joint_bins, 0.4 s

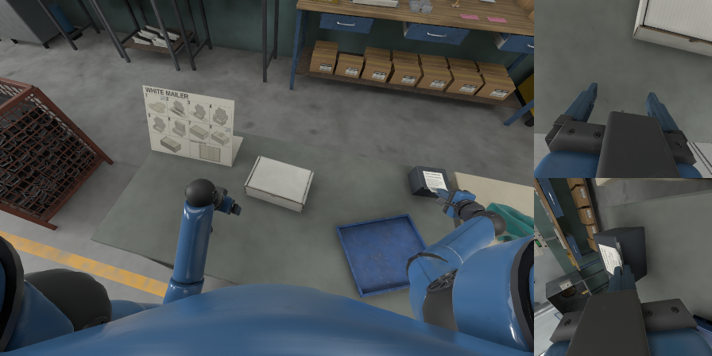R joints 61 27 58 49 -58 20, 499 -691 90, 79 -12 -60, -59 9 -80, 4. L joints -10 -8 128 3 -104 -8, 412 148 142, 26 -9 -96, -33 -94 0, 88. Torso joints 729. Base. Head 0 58. Camera 97 2 841, 53 0 -85, 0 -100 0

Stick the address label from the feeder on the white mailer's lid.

134 114 185 114 94 157 2 129 126 130 129 128 127 240 128 128 128 128 128 128
